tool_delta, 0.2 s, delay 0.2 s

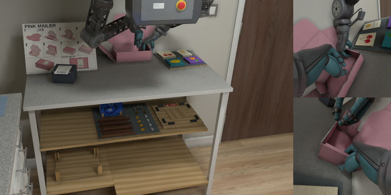R 38 810 2170, 0 100 0, -99 0 -11, 6, tips 16 37 123, 21 56 124, 4 59 124, -13 62 121. L -26 718 2078, -1 100 2, -29 2 -96, 8, tips 15 -28 124, 21 -51 125, 4 -51 125, -12 -51 122. Base. Camera 1732, 2 47 88, 100 -4 0

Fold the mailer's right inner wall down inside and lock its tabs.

R499500501500500500494t499512496i500496499m500496499r500499500 L513491499501500535492t500490500i500501500m500500499r500500500 B500500500
